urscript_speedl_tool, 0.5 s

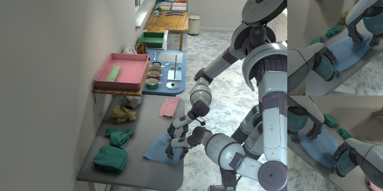R 208 1111 1176, -7 100 2, -100 -7 -3, 33, tips 21 31 153, 30 84 154, 6 85 154. L 185 1115 1014, -6 100 0, 95 5 -31, 33, tips 22 -32 154, 30 -84 155, 5 -85 154. Base. Camera 1892, -1 56 83, 100 1 0

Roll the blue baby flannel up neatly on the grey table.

speedl(in_tool([0.000, -0.002, 0.031, 0.00, 0.00, 0.00]), a=5) # right
rq_move(185) # right
set_thumb([0.000, 0.000, 0.000]) # right
set_index([0.000, 0.000, 0.000]) # right
set_middle([0.000, 0.000, 0.000]) # right
speedl(in_tool([0.001, 0.002, 0.030, 0.00, 0.00, 0.00]), a=5) # left
rq_move(185) # left
set_thumb([0.000, 0.000, 0.000]) # left
set_index([0.000, 0.000, 0.000]) # left
set_middle([0.000, 0.000, 0.000]) # left
set_base([0.000, 0.000, 0.000])
